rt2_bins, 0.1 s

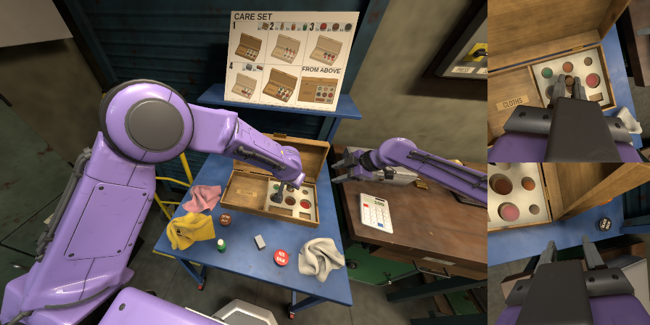R 652 -215 930, 30 41 -86, 94 3 34, 51. L 559 -42 925, 45 -20 -87, -40 -92 0, 17. Base. Camera 130 22 1411, 69 20 -69, 27 -96 0

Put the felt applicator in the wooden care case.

0 138 129 127 130 124 141 132 133 115 126 127 126 133 223 128 128 128
